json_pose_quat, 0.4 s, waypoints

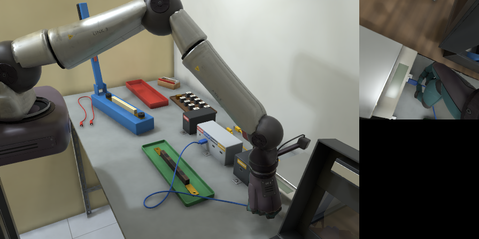R 571 -281 31, 17 55 -81, -12 -81 -58, 0, tips 16 38 107, 19 52 108, 7 45 63, -10 43 56, -22 42 51. Base. Camera 127 -727 583, 38 80 -46, 90 -43 0
{"arm": {"position": [0.571, -0.281, 0.031], "rotation": [0.298, -0.949, 0.084, -0.063], "gripper": 0.000, "thumb": [0.016, 0.038, 0.107], "index": [0.019, 0.052, 0.108], "middle": [0.007, 0.045, 0.063], "ring": [-0.010, 0.043, 0.056], "little": [-0.022, 0.042, 0.051]}, "base": [0.000, 0.000, 0.000]}

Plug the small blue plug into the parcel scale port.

{"arm": {"position": [0.576, -0.281, 0.032], "thumb": [0.020, 0.054, 0.097], "index": [0.022, 0.038, 0.098], "ring": [-0.011, 0.044, 0.056]}}
